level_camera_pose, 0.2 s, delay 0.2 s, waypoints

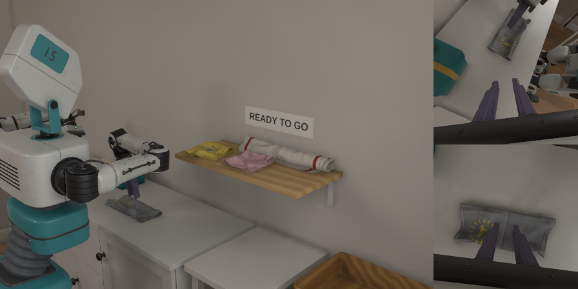R -349 728 1735, 14 98 15, 71 0 -71, 30. L -584 632 1876, 41 85 -34, -23 -26 -94, 30. Base. Camera 839, 0 29 96, 100 1 0
R413682684514598515571500429030 L354658719541585466477474406030 B500500500

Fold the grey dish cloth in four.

R413683684514598515571500430026 L354658719541585466478474406030
